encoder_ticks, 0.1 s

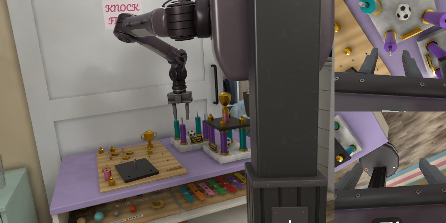R joints 120 46 -112 122 -79 17 163, 407 -177 335, 0 0 -100, 0 -100 0, 110. L joints 99 51 -123 96 -63 2 -53, 485 289 167, 2 0 -100, -14 -99 0, 46. Torso joints 818. Base. Camera -740 181 459, 97 14 -21, 12 -99 -9
3413,2572,770,3431,1147,2244,3904,110,3171,2624,653,3140,1332,2070,1440,46,818,0,0,2048

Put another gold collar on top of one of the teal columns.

3413,2571,770,3430,1146,2244,3905,110,3223,2680,659,3175,1281,2087,1414,46,817,0,0,2048
